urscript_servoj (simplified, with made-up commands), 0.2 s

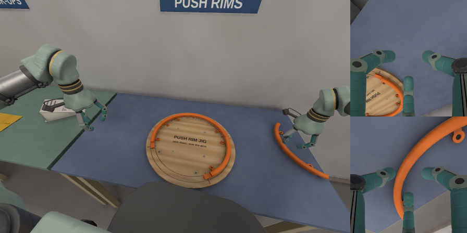R joints 96 43 -115 59 -101 89 -122, 599 -409 66, 0 0 -100, 32 -95 0, 46, tips 0 -32 147, 27 16 147, -27 16 147. L joints 87 78 -72 113 -132 130 71, 384 437 187, 0 0 -100, 14 99 0, 48, tips 0 32 147, 28 -16 147, -27 -16 147. Torso joints 310. Base. Camera 105 22 570, 70 18 -69, 25 -97 0
right: servoj([1.6741, 0.7453, -2.0050, 1.0310, -1.7658, 1.5491, -2.1228])
right: rq_move(172)
right: set_thumb([0.000, -0.032, 0.147])
right: set_index([0.027, 0.016, 0.147])
right: set_middle([-0.027, 0.016, 0.147])
left: servoj([1.5147, 1.3680, -1.2635, 1.9768, -2.2992, 2.2643, 1.2327])
left: rq_move(169)
left: set_thumb([0.000, 0.032, 0.147])
left: set_index([0.028, -0.016, 0.147])
left: set_middle([-0.027, -0.016, 0.147])
set_torso([0.310])
set_base([0.000, 0.000, 0.0000])

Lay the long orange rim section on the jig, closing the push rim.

right: servoj([1.6658, 0.7458, -2.0006, 1.0301, -1.7639, 1.5349, -2.1413])
right: rq_move(171)
right: set_thumb([0.000, -0.031, 0.146])
left: servoj([1.5196, 1.3754, -1.2662, 1.9743, -2.3003, 2.2747, 1.2183])
left: set_middle([-0.028, -0.016, 0.147])
set_base([0.000, 0.000, 0.0002])
